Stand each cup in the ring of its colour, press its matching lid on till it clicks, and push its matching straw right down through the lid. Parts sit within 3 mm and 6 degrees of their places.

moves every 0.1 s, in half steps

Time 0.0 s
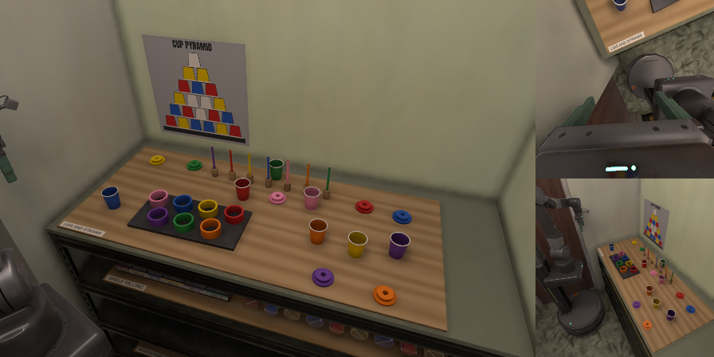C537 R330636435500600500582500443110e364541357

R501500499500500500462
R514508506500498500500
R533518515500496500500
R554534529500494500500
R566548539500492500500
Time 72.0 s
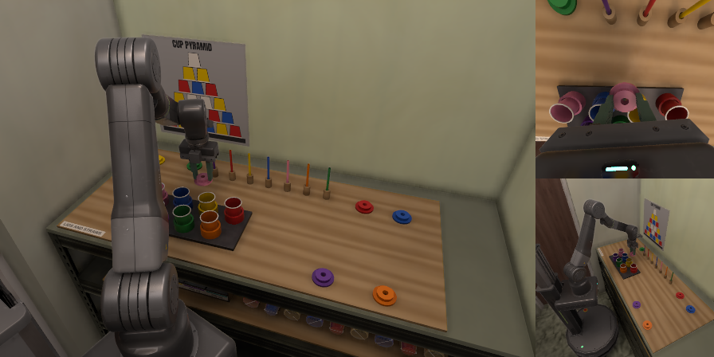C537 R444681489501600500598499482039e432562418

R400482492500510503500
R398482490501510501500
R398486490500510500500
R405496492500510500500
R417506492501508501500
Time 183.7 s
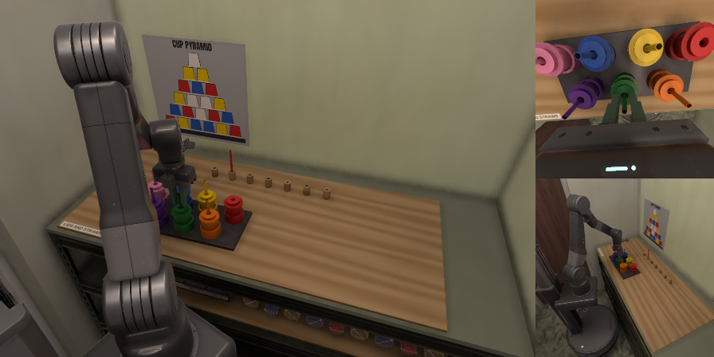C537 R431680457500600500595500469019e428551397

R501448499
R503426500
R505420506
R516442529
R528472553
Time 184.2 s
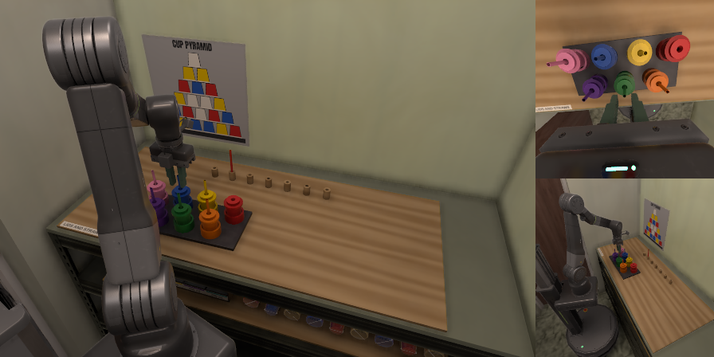C537 R432664459500600500595500469023e431547388

R538492577500500500500
R546500588
R549502591
R547500590
R546500591
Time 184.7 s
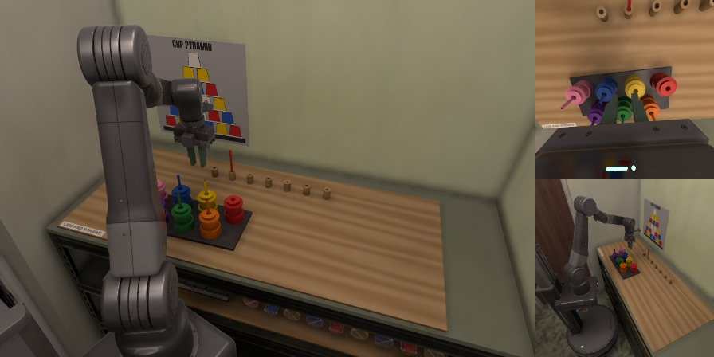C537 R445662484500600499595500469023e434555406

R546500591
R547500590
R547500590
R547502590
R545506587
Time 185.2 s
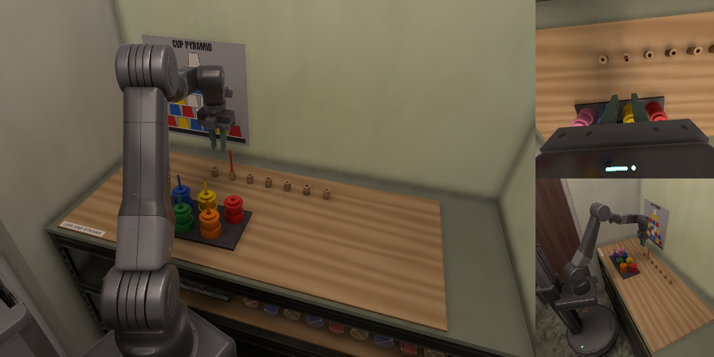C537 R458663510500600499595500469023e440569426

R537524569
R525546548
R513566523
R504576507
R500562497
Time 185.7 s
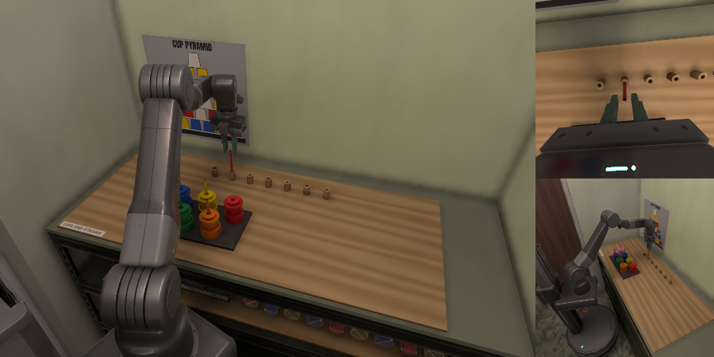C537 R464677522500600499595500469023e443582439

R499542496
R500520497
hold
hold
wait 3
R499496496
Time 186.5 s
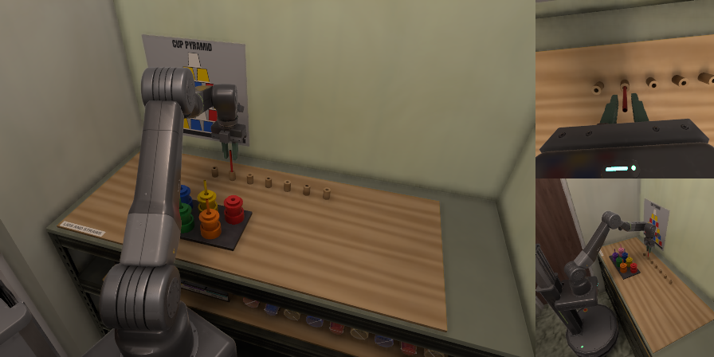C537 R463683522500600500595500469023e443584440

hold
hold
hold
R500496497500500500484
hold
R500496497
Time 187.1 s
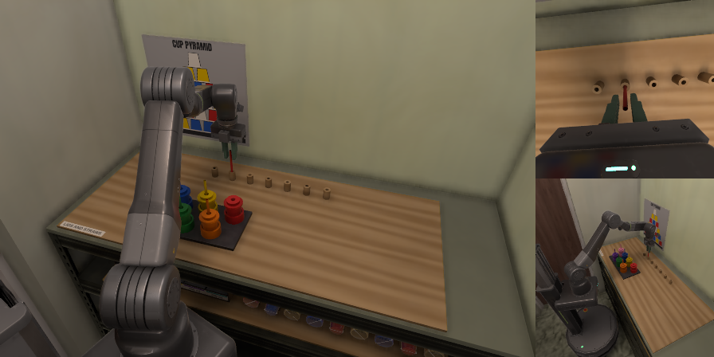C537 R463683521500600500595500469009e443584440

hold
hold
R500494497
R502476496
R502452496
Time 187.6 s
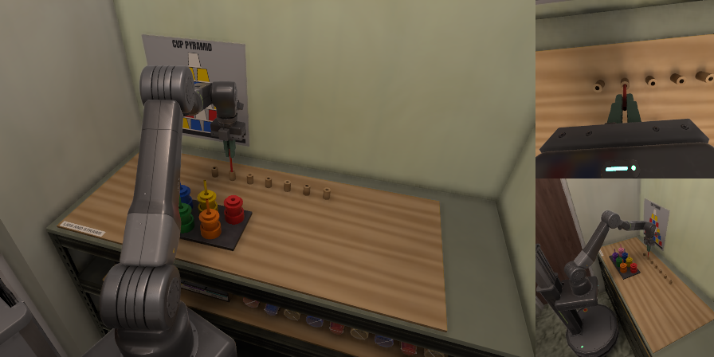C537 R463679521500600500595500469007e443583439

R500432494
R501426486
R505434458
R509450427
R512464407
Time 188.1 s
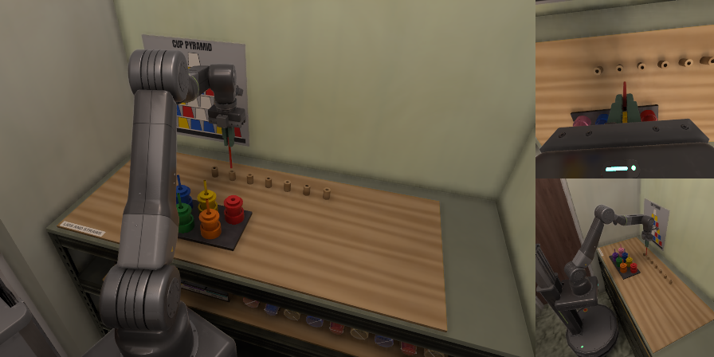C537 R464664513500600500595500469007e443571429

R512474401
R511478400
R510480398
R511482397500500500500
R513484399
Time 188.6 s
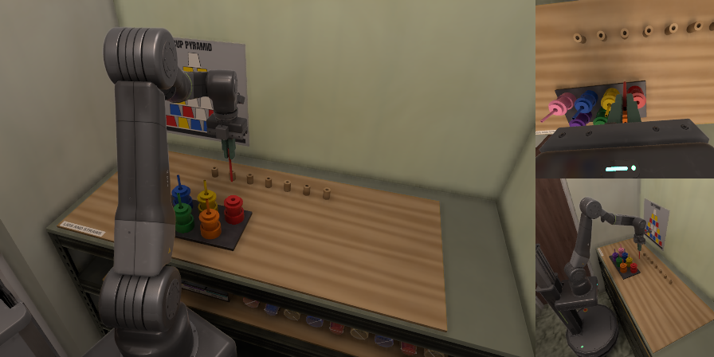C537 R467658485500600500595500469007e443555407

R511488406
R509494415
R507502437
R504506461
R502506482
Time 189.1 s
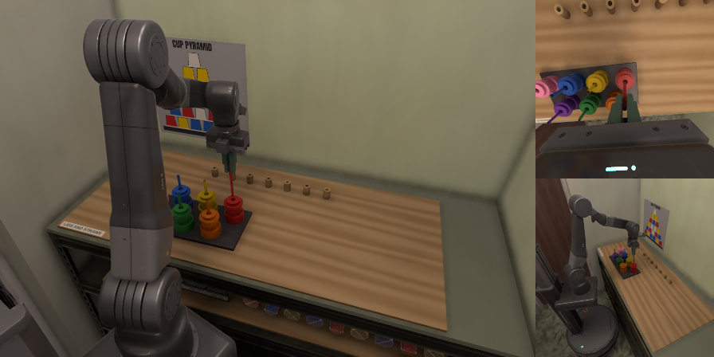C537 R469658466500600501595500469007e443548393

hold
hold
hold
hold
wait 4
R500512500
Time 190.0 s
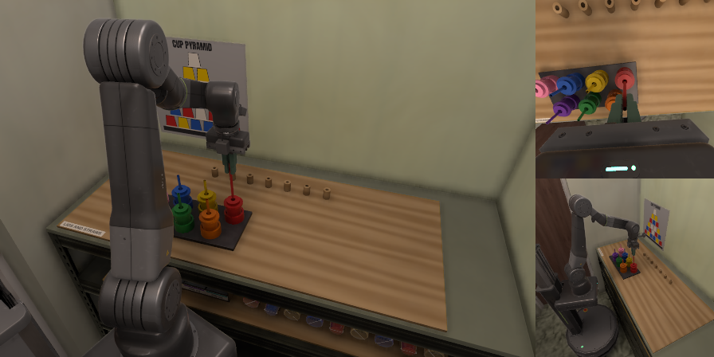C537 R470658466500600500595500469007e443548393

R500524500
R500530497
R500532497
R500542497
R500554497
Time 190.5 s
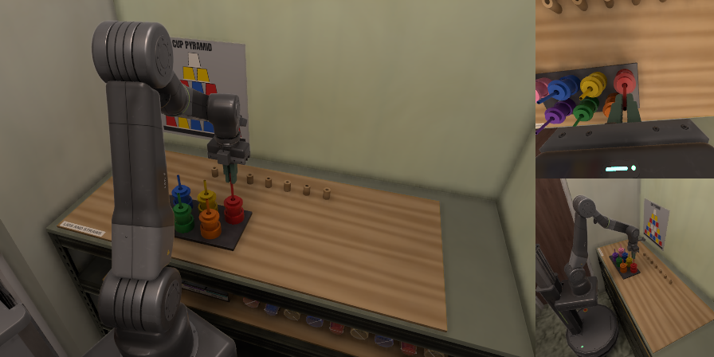C537 R470667466500600500595500469007e444551398

R500558497
R500554500
R499544499
R500534497500500500512
R500520497
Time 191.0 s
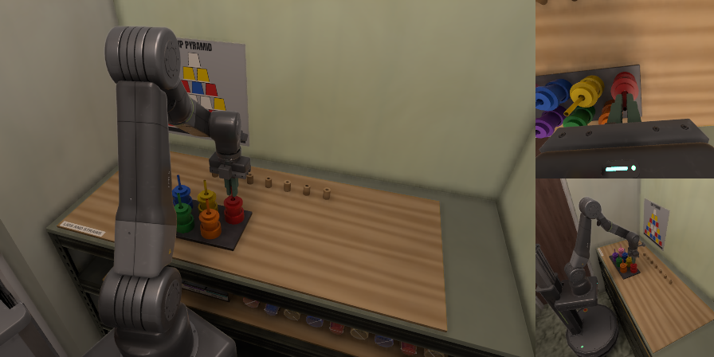C537 R470679466500600500595500469007e445554405

hold
hold
hold
hold
R501472499500500500540
R501444499500500500540
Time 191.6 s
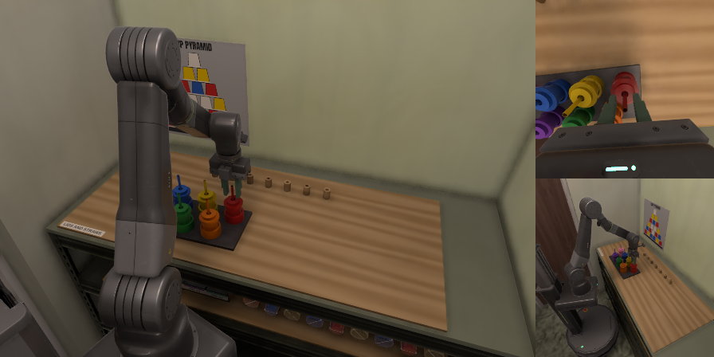C537 R470678466500600500595500469040e445554405

R499422496500500500530
R496412487
R489418464
R483434443
R482454446
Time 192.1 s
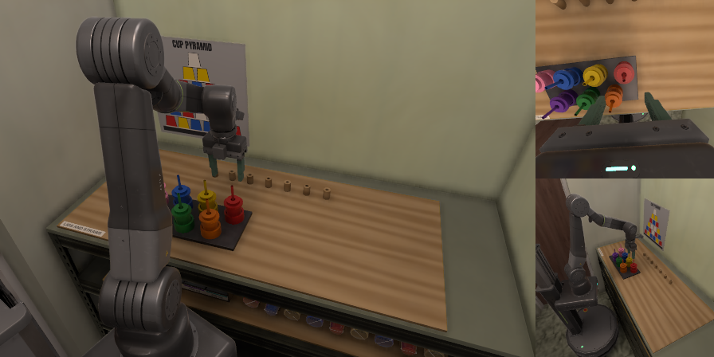C537 R467657459500600500595500469070e442546387

R487470460
R494486479
hold
hold
hold
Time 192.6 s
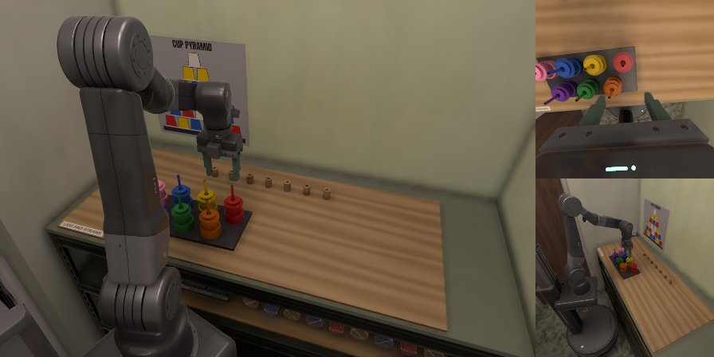C537 R466653454500600500595500469070e441544380

hold
hold
hold
hold
hold
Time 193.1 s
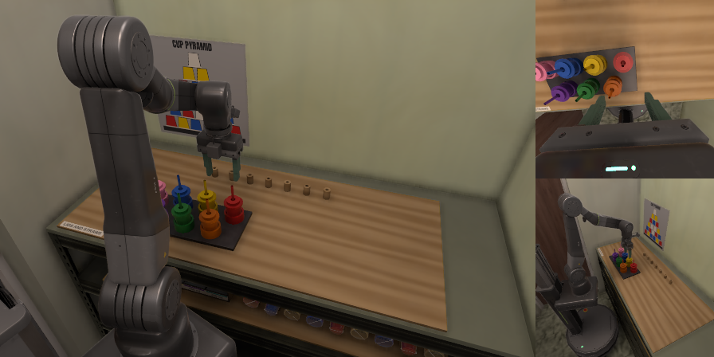C537 R466653454500600500595500469070e441544380

hold
hold
hold
hold
hold
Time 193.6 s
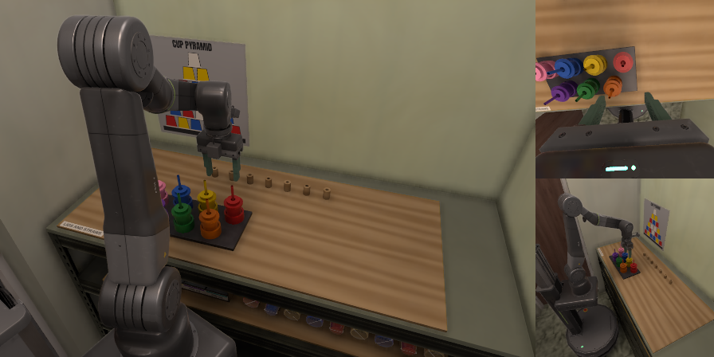C537 R466653454500600500595500469070e441544380

done
